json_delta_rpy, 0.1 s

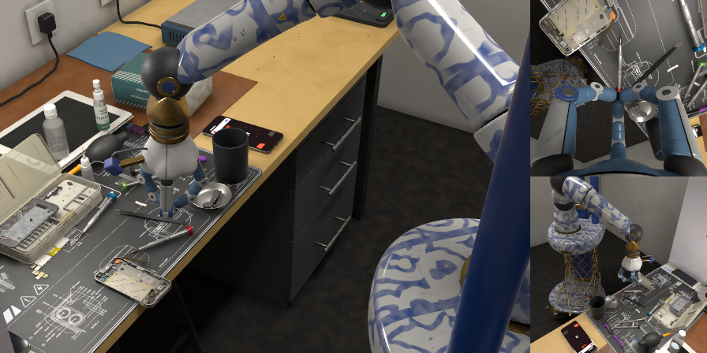R 409 413 74, 3 6 -100, 96 -28 1, 7, tips 0 -12 132, 9 5 132, -11 6 132. Camera -464 493 822, 76 -21 -62, -26 -97 0

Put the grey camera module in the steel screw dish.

{"arm": {"position": {"x": 19.0, "y": -12.9, "z": -0.1}, "rotation": {"roll": -0.3, "pitch": -0.4, "yaw": 0.1}, "grip": 0.00}}
